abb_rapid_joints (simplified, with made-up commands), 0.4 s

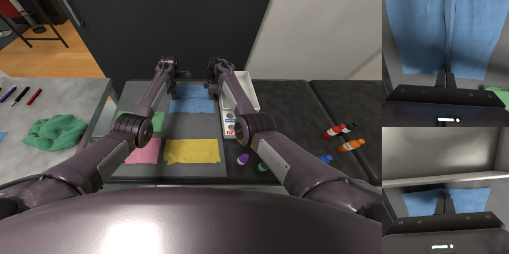R joints 56 -8 -6 33 -12 -90 -68, 681 -105 19, -1 0 -100, -100 0 1, 3. L joints 55 -10 -7 35 6 -90 96, 680 104 19, 0 0 -100, -100 0 0, 3. Torso joints 601. Base. Camera 125 1 599, 52 1 -85, 1 -100 0
T_ROB_R: MoveAbsJ [56.1,-8.0,-5.7,33.0,-12.3,-89.6,-68.1], v10, fine, tool0;
T_ROB_R: g_MoveTo 3.2;
T_ROB_L: MoveAbsJ [54.6,-9.8,-7.2,35.3,6.3,-90.0,95.8], v10, fine, tool0;
T_ROB_L: g_MoveTo 3.0;
Set_torso [601.0];
Set_base [0.0,0.0,0.0];

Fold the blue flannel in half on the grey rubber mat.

T_ROB_R: MoveAbsJ [55.6,-8.1,-5.8,33.6,-11.1,-89.7,-69.1], v150, fine, tool0;
T_ROB_R: g_MoveTo 0.0;
T_ROB_L: MoveAbsJ [54.4,-9.9,-7.2,35.3,6.4,-90.1,95.8], v150, fine, tool0;
T_ROB_L: g_MoveTo 0.0;
Set_torso [641.0];
Set_base [0.0,0.1,0.0];
